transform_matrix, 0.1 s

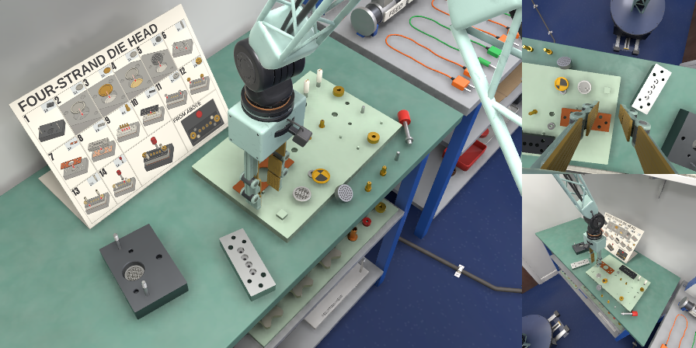R 770 -136 88, 0 2 -100, -4 100 2, 51. Camera 294 377 1041, 42 -44 -79, -72 -69 0
matrix: -0.999 -0.036 0.004 0.770 -0.035 0.999 0.016 -0.136 -0.005 0.016 -1.000 0.088; gripper: 0.051

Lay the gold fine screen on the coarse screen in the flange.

matrix: -0.999 -0.034 -0.001 0.756 -0.034 0.999 0.002 -0.191 0.001 0.002 -1.000 0.090
